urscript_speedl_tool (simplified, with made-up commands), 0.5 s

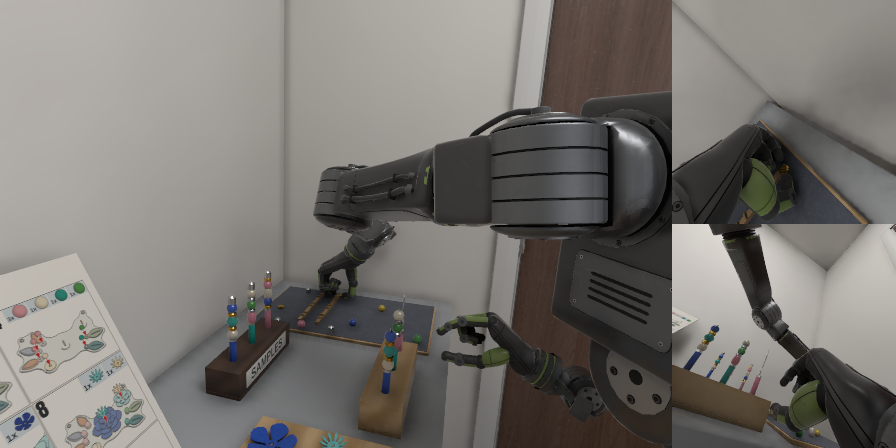R 201 343 648, -94 26 21, -21 -95 23, 15, tips 15 26 125, 15 68 125, 7 43 74, -10 40 66, -22 39 60. L 18 400 967, 0 100 -1, 79 0 -61, 10, tips 17 -29 107, 17 -65 108, 6 -43 74, -10 -40 66, -21 -39 59. Base. Camera 404, 1 21 98, 100 -3 0

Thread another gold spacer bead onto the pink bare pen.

right: speedl(in_tool([0.000, 0.000, 0.000, 0.00, 0.00, 0.00]), a=5)
right: rq_move(216)
right: set_thumb([0.000, 0.000, 0.000])
right: set_index([0.000, 0.000, 0.000])
right: set_middle([0.000, 0.000, 0.000])
right: set_ring([0.000, 0.000, 0.000])
right: set_little([0.000, 0.000, 0.000])
left: speedl(in_tool([-0.001, -0.001, -0.006, 0.00, 0.00, 0.00]), a=5)
left: rq_move(254)
left: set_thumb([0.002, -0.010, -0.002])
left: set_index([0.003, 0.020, -0.001])
left: set_middle([0.000, 0.000, 0.000])
left: set_ring([0.000, 0.000, 0.000])
left: set_little([0.000, 0.000, 0.000])
set_base([0.000, 0.000, 0.000])
